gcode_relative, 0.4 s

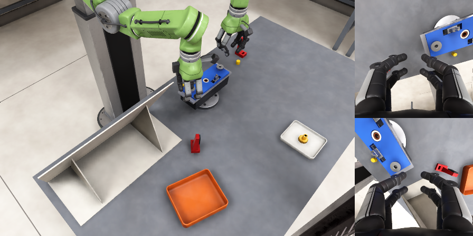R 540 -139 156, 1 0 -100, 88 -47 1, 29, tips 18 -23 147, 18 22 146, -18 23 146, -18 -22 146. L 502 134 159, 0 1 -100, -37 -93 -1, 29, tips 18 23 147, 18 -22 146, -18 -22 147, -18 22 147. Base. Camera 948 -607 828, -42 43 -80, 71 70 1

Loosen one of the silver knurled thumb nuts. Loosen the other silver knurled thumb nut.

T1 G91 G1 X-22.9 Y37.9 Z-1.5 A0.0 B0.0 C-1.5 S29.1
T2 G91 G1 X8.6 Y-53.1 Z-4.4
